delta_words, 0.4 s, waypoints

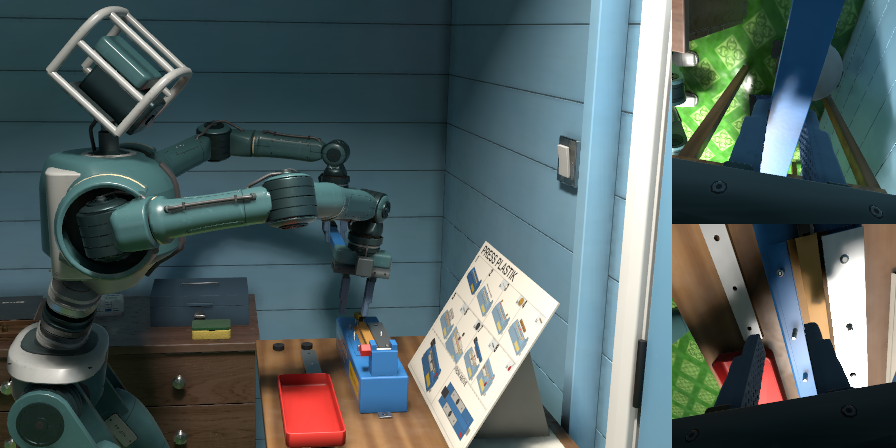R 44 545 1737, -14 99 -3, 98 14 12, 34. L 5 505 2187, 0 100 0, 99 0 12, 25. Base. Camera 1477, 0 21 98, 100 -2 0

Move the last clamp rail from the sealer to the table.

R right 51 down 4 near 7 tipnear 1 tipleft 11 L right 1 up 1 tipaway 0 close 25 B500500500
